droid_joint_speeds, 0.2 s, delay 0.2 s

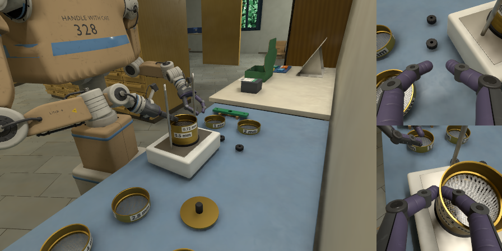R joints 8 22 -57 112 -10 -42 110, 322 26 146, 48 67 -57, 83 -55 6, 0, tips 0 -7 145, 0 7 146. L joints -17 15 4 110 -43 -27 106, 370 200 108, 66 -48 -57, -58 -81 0, 17, tips 0 17 146, 0 -17 146. Torso joints 597. Base. Camera 617 -617 461, -31 84 -44, 95 32 -6

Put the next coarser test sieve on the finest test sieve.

[0.00, 0.00, 0.00, -0.01, 0.00, 0.01, 0.00, 0.90, 0.000, -0.021, 0.001, 0.000, 0.024, 0.001, 0.00, 0.00, 0.00, 0.00, 0.00, 0.00, 0.00, 0.86, 0.000, 0.000, 0.000, 0.000, 0.000, 0.000, 0.000, 0.000, 0.000, 0.00]
